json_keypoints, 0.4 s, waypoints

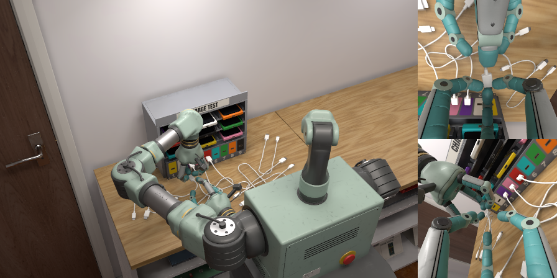R 463 106 100, 99 13 -4, -3 -7 -100, 44, tips 0 -30 147, 26 15 146, -26 15 146. L 531 117 96, 1 7 -100, -59 81 5, 9, tips 0 18 134, 13 -9 132, -4 -2 128. Base. Camera -544 495 1253, 69 -30 -66, -42 -91 -3
{"right": {"points": [344.3, 90.4, 104.7, 464.0, 108.7, 132.1, 462.3, 104.3, 68.5], "thumb": [0.0, -29.9, 146.7], "index": [25.6, 14.9, 146.5], "middle": [-25.9, 15.1, 146.4]}, "left": {"points": [529.4, 109.5, 216.1, 522.0, 129.1, 97.0, 539.1, 105.6, 95.6], "thumb": [0.0, 17.8, 134.0], "index": [12.9, -9.1, 131.7], "middle": [-3.7, -1.8, 127.7]}, "base": [0.0, 0.0, 0.000]}

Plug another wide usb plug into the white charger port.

{"right": {"points": [344.2, 92.0, 102.6, 463.9, 110.5, 130.0, 462.1, 106.1, 66.0], "thumb": [0.0, -30.2, 146.8], "index": [25.8, 15.2, 146.6], "middle": [-26.1, 15.3, 146.4]}, "left": {"points": [529.1, 108.4, 216.9, 523.5, 124.3, 97.6, 535.7, 108.5, 96.6], "thumb": [0.0, 13.2, 131.0], "index": [11.4, -3.6, 129.2], "middle": [-7.2, -4.3, 130.2]}, "base": [-0.4, 0.0, 0.000]}
